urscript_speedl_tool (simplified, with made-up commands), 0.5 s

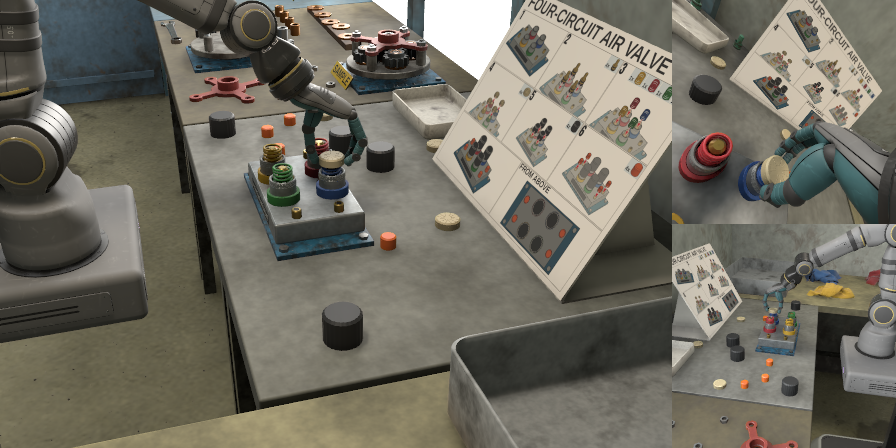R -12 464 1027, 1 100 0, 100 -1 -6, 35, tips 12 11 105, 20 59 105, 6 60 105. Base. Camera 562, -1 49 87, 100 2 0

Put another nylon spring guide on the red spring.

speedl(in_tool([0.003, 0.002, -0.022, 0.00, 0.00, 0.00]), a=5)
rq_move(77)
set_thumb([0.002, -0.014, 0.000])
set_index([0.000, 0.025, 0.000])
set_middle([0.000, 0.025, 0.000])
set_base([0.000, 0.000, 0.000])
